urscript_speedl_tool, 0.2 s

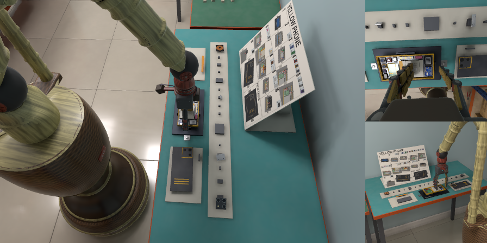R -13 783 473, 0 100 0, -7 0 -100, 76. Base. Camera 835, -3 86 50, 100 3 0

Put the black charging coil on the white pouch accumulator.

speedl(in_tool([0.008, -0.015, -0.021, 0.00, 0.00, 0.00]), a=5)
rq_move(107)
set_base([0.000, 0.000, 0.00])
